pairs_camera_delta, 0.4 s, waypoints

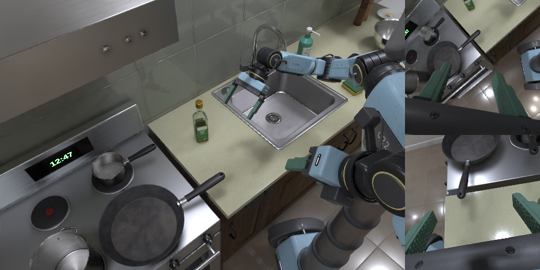R 130 -99 1101, -51 84 19, -67 -53 52, 110. L 192 68 544, -23 8 97, 89 41 18, 60. Camera 1111, -4 -63 -77

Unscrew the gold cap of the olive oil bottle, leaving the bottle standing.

R: position x=-14 y=+18 z=+138 rotation rx=-0.4 ry=+4.8 rz=+11.9 | L: position x=-2 y=-1 z=+99 rotation rx=-12.1 ry=+5.9 rz=+22.1
